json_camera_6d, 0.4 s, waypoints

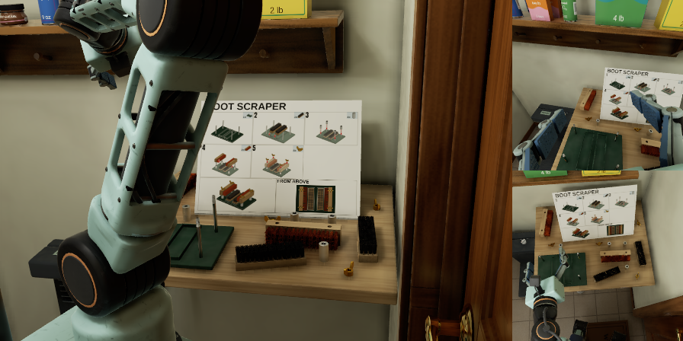R -219 -191 1050, 9 13 99, 95 -32 -4, 115. Base. Camera 1414, -5 -94 -35
{"arm": {"position": [-0.219, -0.191, 1.050], "rotation": [-0.307, -0.940, 0.151, 0.948, -0.316, -0.041], "gripper": 0.115}, "base": [0.000, 0.000, 0.000]}

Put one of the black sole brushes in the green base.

{"arm": {"position": [-0.120, -0.135, 1.058], "rotation": [-0.167, -0.965, 0.204, 0.977, -0.190, -0.099], "gripper": 0.093}, "base": [0.000, 0.000, 0.000]}
